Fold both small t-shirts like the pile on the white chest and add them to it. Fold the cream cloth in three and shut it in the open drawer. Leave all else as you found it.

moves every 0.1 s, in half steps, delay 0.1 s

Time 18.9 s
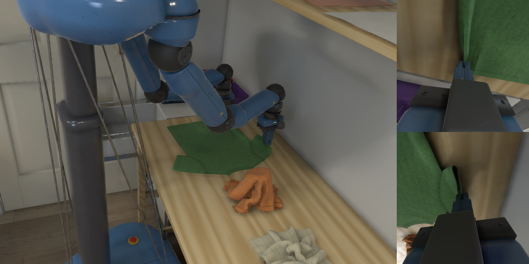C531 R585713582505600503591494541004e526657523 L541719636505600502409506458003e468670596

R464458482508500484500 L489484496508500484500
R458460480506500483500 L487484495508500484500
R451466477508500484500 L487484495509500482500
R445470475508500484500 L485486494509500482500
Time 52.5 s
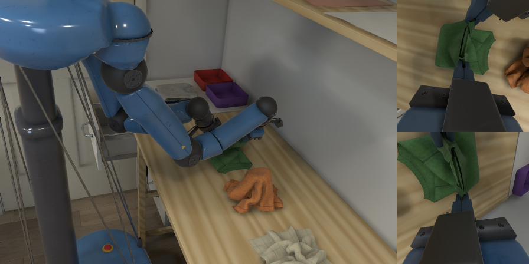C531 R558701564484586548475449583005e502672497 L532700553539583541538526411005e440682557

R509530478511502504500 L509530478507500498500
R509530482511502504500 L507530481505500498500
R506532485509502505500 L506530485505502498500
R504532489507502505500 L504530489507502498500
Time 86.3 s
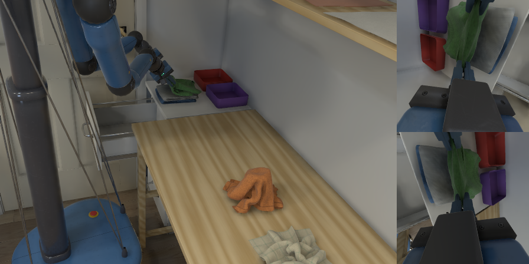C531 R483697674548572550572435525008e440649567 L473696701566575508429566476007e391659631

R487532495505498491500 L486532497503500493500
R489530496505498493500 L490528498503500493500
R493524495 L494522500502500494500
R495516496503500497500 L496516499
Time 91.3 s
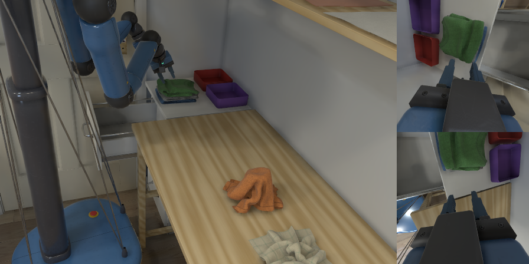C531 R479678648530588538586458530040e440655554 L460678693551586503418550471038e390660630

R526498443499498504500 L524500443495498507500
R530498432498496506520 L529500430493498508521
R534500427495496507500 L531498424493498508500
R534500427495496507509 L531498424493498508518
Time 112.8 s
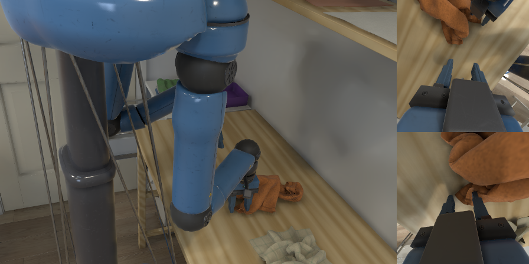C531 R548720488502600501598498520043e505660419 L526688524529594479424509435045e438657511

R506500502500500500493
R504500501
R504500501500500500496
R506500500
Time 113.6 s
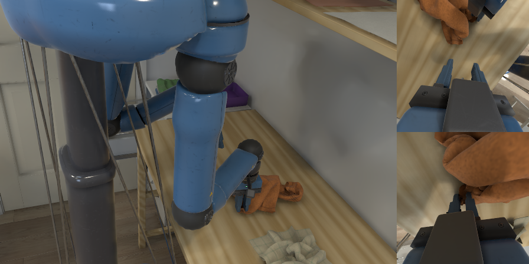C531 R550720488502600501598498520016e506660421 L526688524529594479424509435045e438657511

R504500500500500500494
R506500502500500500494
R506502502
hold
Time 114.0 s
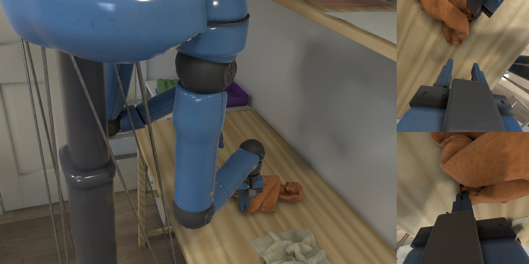C531 R552720489502600501598498520004e506660422 L526688524529594479424509435045e438657511

hold
hold
R503490499
R504476500
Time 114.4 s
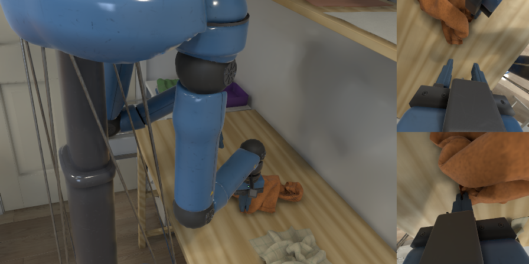C531 R552720489502600501598498520004e507660422 L526688524529594479424509435045e438657511

R506466500
R509458499
R513456501498504499500
R516458504499506497500
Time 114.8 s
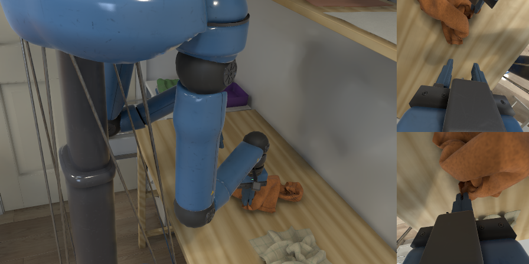C531 R554712489502600501598498520004e507660422 L526688524529594479424509435045e438657511

R521460506501510496500
R528462506500516494500
R529464507500518494500
R529466509500516494500
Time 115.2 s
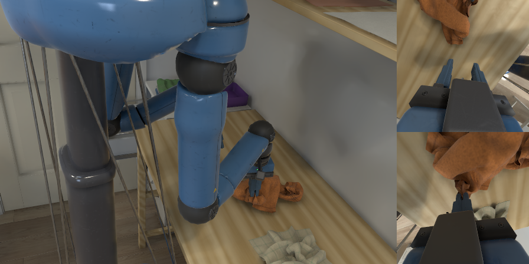C531 R559703490506600500599494510004e509660426 L526688524529594479424509435045e438657511

R523472507500514496500
R516482504501510498500
R508492501501504498500
R502498501
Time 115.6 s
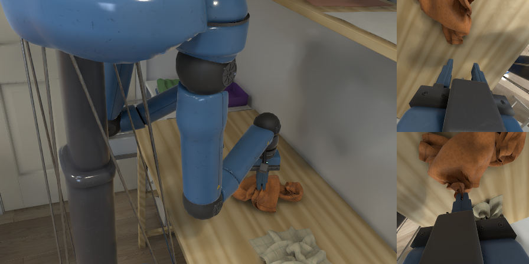C531 R564698491508600500600492501004e512660429 L526688524529594479424509435045e438657511

hold
hold
R496496494498494499500 L508498501499496502500
R492492486496488499500 L517496500501490503500
R489488479495482496500 L524494498502486505500
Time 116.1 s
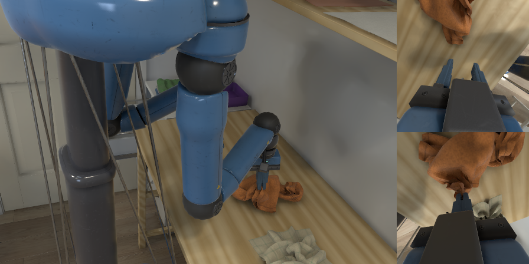C531 R563698490509600500600491503004e512660429 L527687524528594480425508434045e439658512

R486486475495478496500 L530494499502482505500
R486486475495476496500 L532494499502480505500
R487486473493476495500 L532492499502482505500
R485484473493476495500 L532492499502482505500
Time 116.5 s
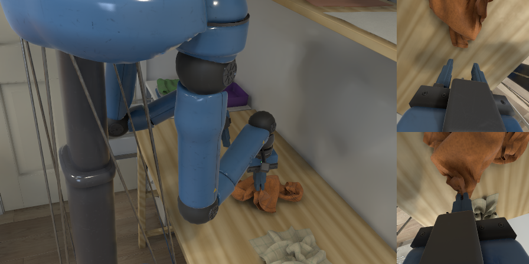C531 R561695485512599498597489520004e509660425 L533686524527595485434507425045e445659515

R484484475493474495500 L532492501502482505500
R486486475493476495500 L532492501502482505500
R487486473493476495500 L532494499502482505500
R487484473493476495500 L532492499502482505500
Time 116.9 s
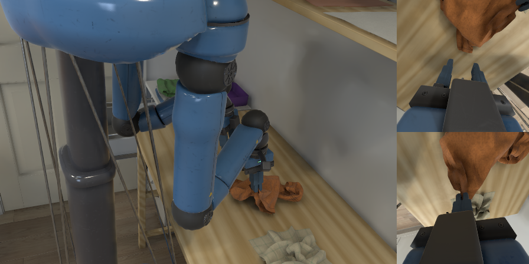C531 R557692480516599495591487538004e505660420 L541685524525596490445506417045e454660518

R486486475493476495500 L531492497502482505500
R485488477493476495500 L531494497502482505500
R485488477495474496500 L532496495500482504500
R486488480497474497500 L531498492501482503500
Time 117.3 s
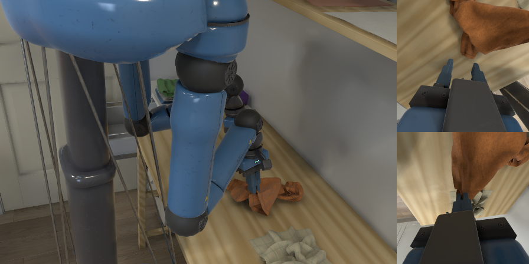C531 R554688474521598494582486556004e502660414 L548683523522598496457506410045e463660519

R487488482497476497500 L531498491499484502500
R487488482495476496500 L530498490499484502500
R486490482495474496500 L530500490500484500500
R485490484498474495500 L530500490500484500500
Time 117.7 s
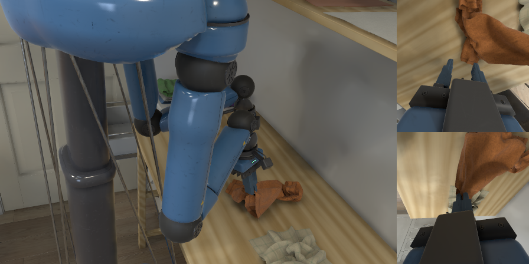C531 R551686470525597496569485571004e499659409 L555683521520598498469505405045e471660519

R487490482498476495500 L530500490502484501500
R487490482497476497500 L530498488502484501500
R487490484497474497500 L530498488499484502500
R487490484497474497500 L532498489499484502500
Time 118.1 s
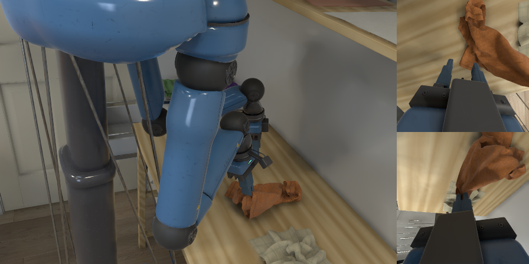C531 R548684466529596499553485583004e495657402 L562683519519598502482506402045e477658519

R485490484498476495500 L532500489500484500500
R485490484498476495500 L530500490500484500500
R487490484497476497500 L528498489500484500500
R490492486497480497500 L523498491500488500500
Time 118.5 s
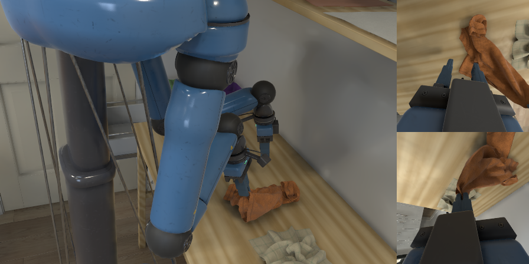C531 R545681462532595503535485592004e493655394 L569683517518598504494505400045e485657518

R493494491499486497500 L515500495500492500500
L507500498
hold
hold
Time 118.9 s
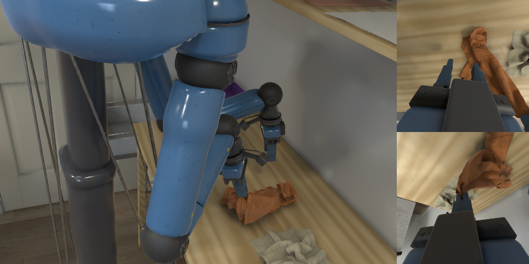C531 R543680460533594505525486596004e491653390 L572683515518598505501505400045e488656517

hold
L498500499500500500503
L493500497499508497500
L485500494499516491508
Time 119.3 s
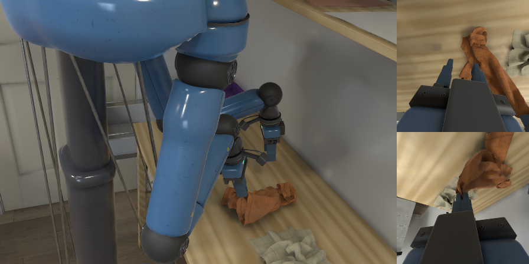C531 R543680460533594505525486596004e491653390 L572683515518598505500505400045e488656517

L477500493499522487500
L469500491497528484513
L468498490496530481500
L468498490496530481517
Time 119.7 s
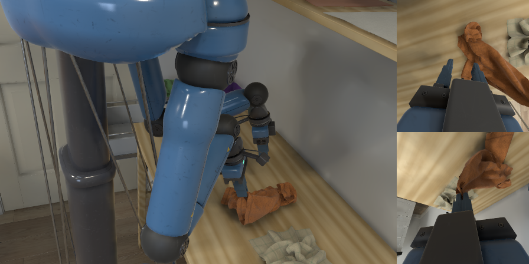C531 R543680460533594505525486596004e491653390 L566683513529596499482504402047e478658518

L468500488498532482500
L468500488498532482505
L468500488496530483500
L468500490496530483505
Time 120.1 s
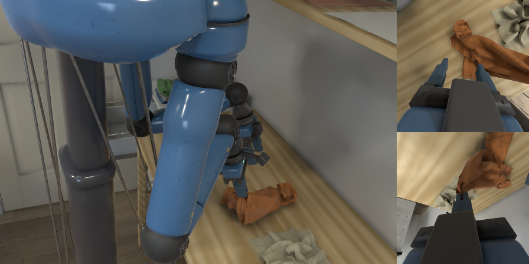C531 R543680460533594505525486596004e491653390 L559683511540591489459507409067e463660519

L468498490498530482500
L466498487498530482505
L466498487498530482500
L466498487496530481505
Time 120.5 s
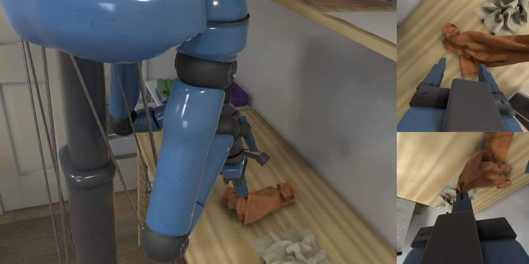C531 R543680460533594505525486596004e491653390 L552683508548584476440512421077e450660518

L466500487496532483500
L466500489497532484504
L464498488498530482500
L464498487496530481505
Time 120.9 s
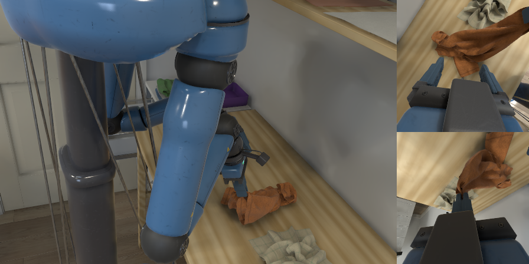C531 R543680460533594505525486596004e491653390 L544682506551577462425519437086e439658516

L464498487496532481500
L466498489497530484500
L471498491499522487500
L481498493499516491500
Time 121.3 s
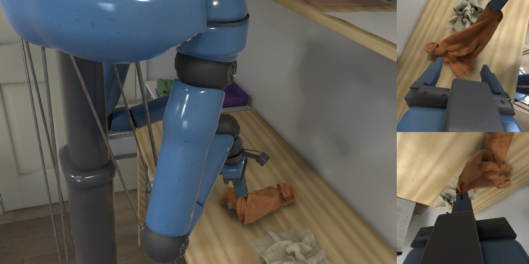C531 R543680460533594505525486596004e491653390 L536682503551569449416528454091e432655511

L491500496500508496500
hold
hold
hold
R500496500 L500496500
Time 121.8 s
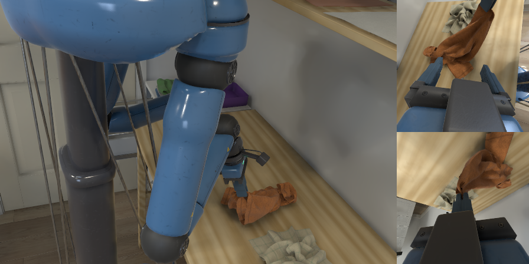C531 R543680460533594505525486596004e491653390 L534682502551567446414531459091e430655509

R500484500e500486500 L500484500e502486501
R500470500e499468497 L500470500e502470501
R500458500e500460500 L500458500e502460501
R498450499e503460503 L500450500e502460501
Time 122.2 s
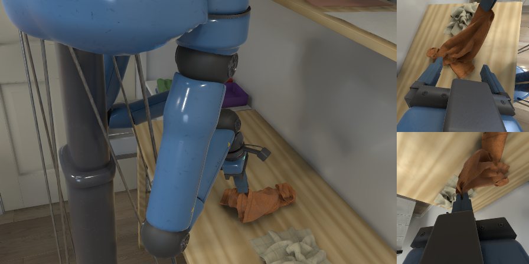C531 R543675460533594505525486596004e491650390 L534677502551567446414531459091e430651509

R500450500e501460503 L500450500e502460501
R500458500e500460500 L500458500e500460500
R500460500e500460500 L500460500e500460500
R500462500e500460500 L500462500e500460500
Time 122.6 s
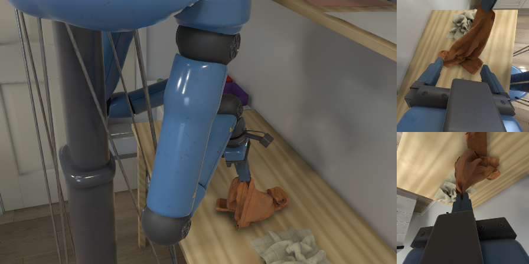C531 R543665460533594505525486596004e491641391 L534666502551567446414531458091e430642509

R500462500e500460500 L500462500e500460500
R500460500e500460500 L500462500e500460500
R500458500e500460500 L500460500e500460500
R500466500e499458497 L500466500e500460500
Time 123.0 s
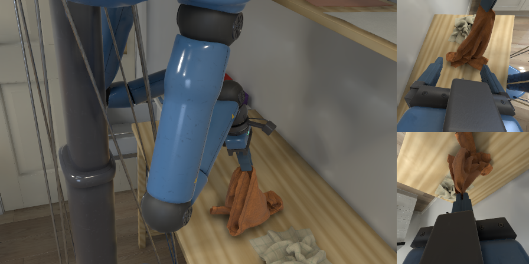C531 R543656460533594505525486596004e491632391 L534658502551567446414531458091e430633509

R500480500e497462492 L500478500e498466499
hold
hold
hold
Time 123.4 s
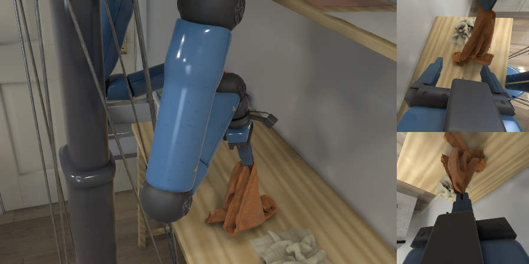C531 R543652460533594505525486596004e491625390 L534654502551567446414531459091e430626509

hold
hold
R507490509501494498500 L499504508
R516482521501488496500 L497510520
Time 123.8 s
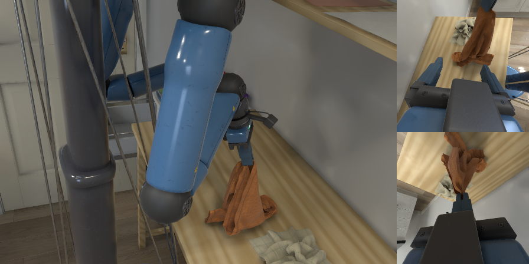C531 R543652461533594505524486596004e491625390 L534654503551567446414531459091e430627509

R525474531500484496500 L495514530
R531470537500482496500 L495516536499500502500
R535468543500480494500 L496520539
R535468543501480492500 L496520539499502502500
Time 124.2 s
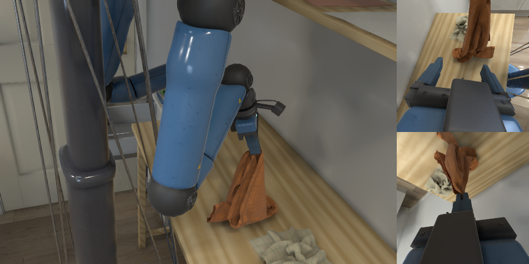C531 R549646468536593510511485598004e494628398 L533657510550567446414530458091e433627506

R534466541503480493500 L495518541499502502500
R532466540502478494500 L493518540499500502500
R532468540500478494500 L494520538
R532468540500480494500 L496520539499500502500
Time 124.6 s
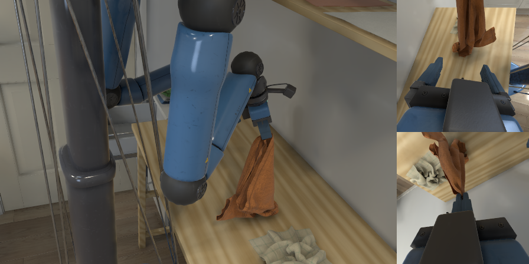C531 R557639477538591517494484599004e499631410 L532662519549567445414529459091e439629504

R531468542502480494500 L494520538499500504500
R533466543503480493500 L496520539
R534466541501480492500 L496520539
R531468537500480494500 L494518538499500502500
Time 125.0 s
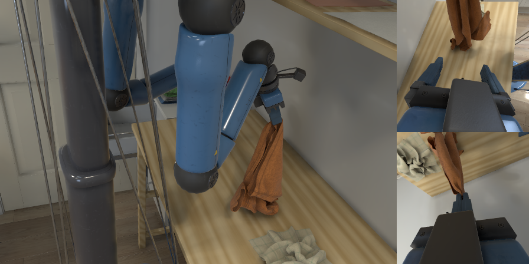C531 R564632486540589524478484596004e506632421 L531667527548567444413527459091e445630505

R525476531501484496500 L495514530
R516482521501490496500 L497510518501500503500
R507490509 L499504508
R502496501501498498500
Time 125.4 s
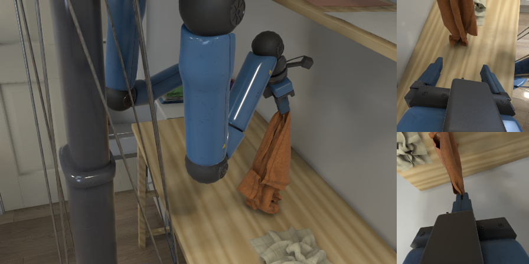C531 R569627492540587528468484593004e512632429 L531669533547568444413526458091e449631507

hold
R498500499
hold
hold
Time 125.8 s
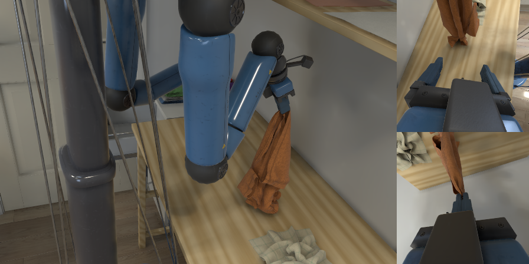C531 R569627492540587529467484593004e512632429 L530669533547568444413526458091e449631507

hold
hold
hold
hold
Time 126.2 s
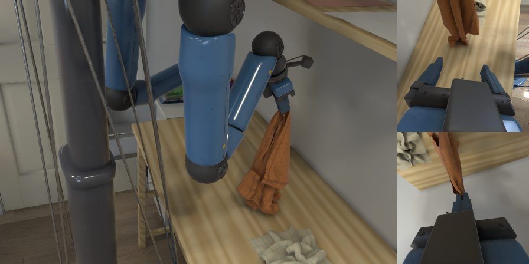C531 R569627492540587529467484593004e512632429 L531669533547568444413526458091e449631507

hold
hold
hold
hold
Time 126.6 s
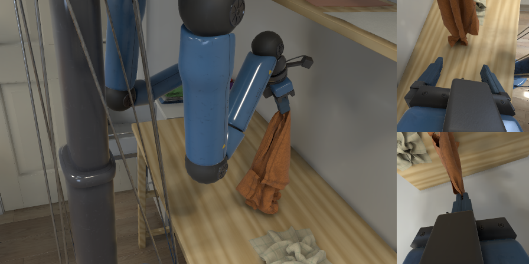C531 R569627492540587529467484593004e512632429 L530669533547568444413526458091e449631507

hold
hold
hold
hold
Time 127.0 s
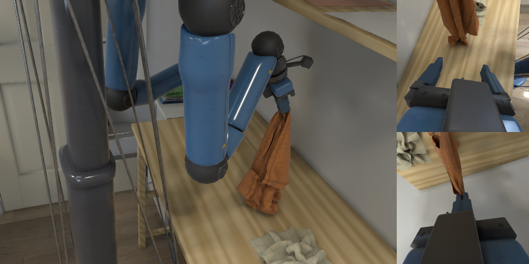C531 R569627492540587529467484593004e512632429 L530669533547568444413526458091e449631507

hold
hold
hold
hold
hold
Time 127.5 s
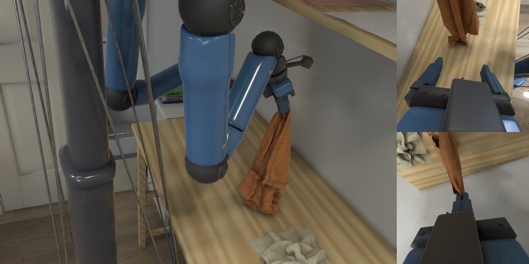C531 R569627492540587529467484593004e512632429 L530669533547568444413526458091e449631507

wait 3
R502494501504508501500
R503488503507516503500
R505484504510524502500
R507480505515530501500
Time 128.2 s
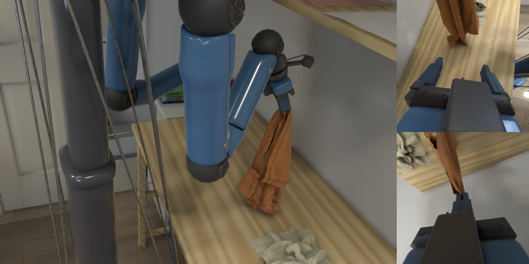C531 R570625493541586529475480595004e512632430 L530669533547568444413526458091e449631507

R509478505516530502500
R509478505515532501500
R507480505515532501500
R507480505517532500500
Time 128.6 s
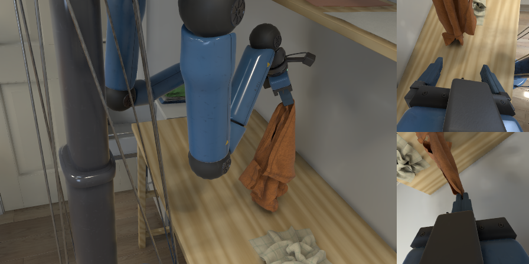C531 R572621494547584528499469595004e514631433 L530669533547568444413526458091e449631507

R507480505517532500500
R505482504516530502500
R503488503517530506500
R503492503519528507500
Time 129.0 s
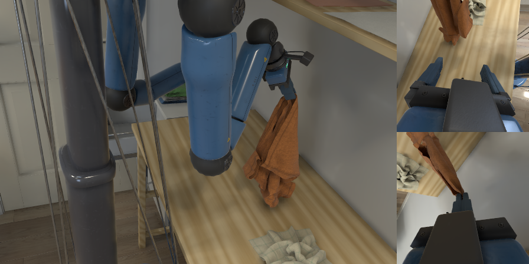C531 R573617495553581526522457588004e515631435 L530669533547568444413526458091e449631507

R502494505519528507500
R501496503521528508500
R501496503521528508500
R501496503521528508500
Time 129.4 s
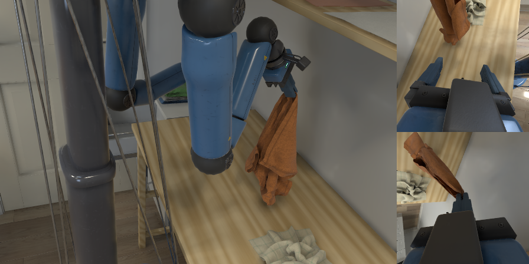C531 R573616496554580527543447573004e515631436 L531669533547568444413526458091e449631507

R501496503521528508500
R501498503520526510500
R500498504520526510500
R501496503521528508500
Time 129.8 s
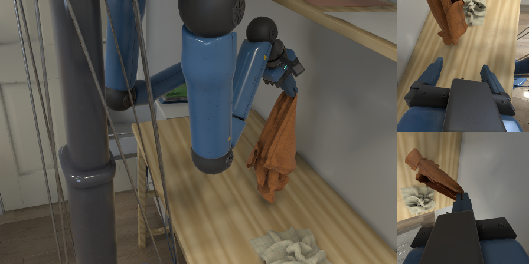C531 R574615496554579528560440553004e515631437 L530669533547568444413526458091e449631507

R501496503519528507500
R501498503519528507500
R500498504521528508500
R500496504521528508500
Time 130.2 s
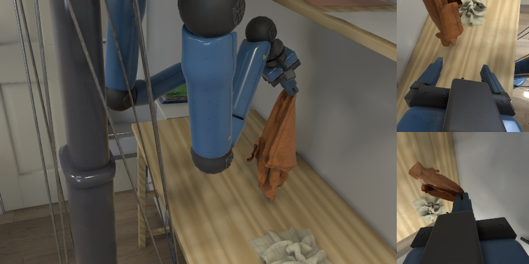C531 R574615497556578528573438529004e515631437 L530669533547568444413526458091e449631507

R501496503521528508500
R501496503521526508500
R501496503521526508500
R501496503519526507500
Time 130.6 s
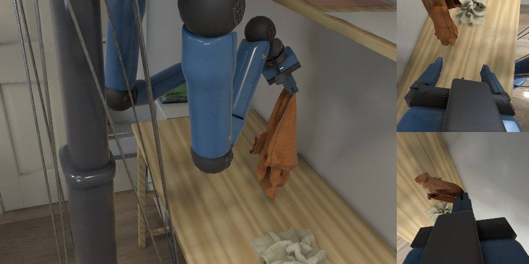C531 R574614498557577528580440502004e515630437 L531669533547568444413526458091e449631507

R501498503515522506500
R501498503511516504500
R500498500
hold
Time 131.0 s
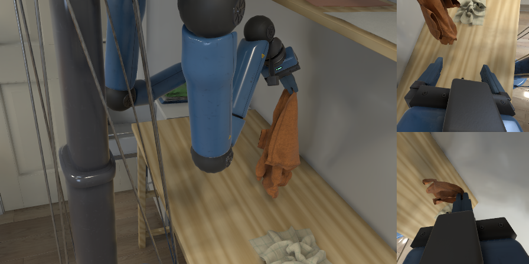C531 R575614498558576528581444484004e515630438 L530669533547568444413526458091e449631507

hold
hold
hold
hold
